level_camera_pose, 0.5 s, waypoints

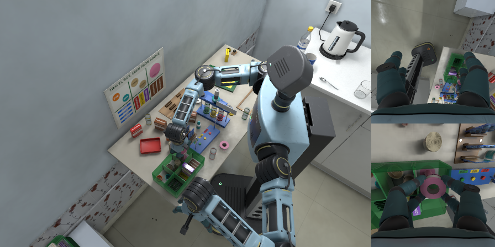R -3 1093 603, 13 98 17, 61 -21 77, 26, tips 19 -20 131, 19 22 131, -19 20 131, -19 -21 130. L 43 872 228, 0 100 1, -89 0 47, 112, tips 19 66 131, 19 -66 131, -19 -66 131, -19 66 131. Base. Camera 1190, 1 82 57, 100 -1 0
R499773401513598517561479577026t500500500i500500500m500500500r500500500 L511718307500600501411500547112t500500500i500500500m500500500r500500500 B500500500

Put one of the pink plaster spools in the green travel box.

R499777401513598517561479577011t499506499i501490498m501491498r501508498 L511718307501600501411500547112
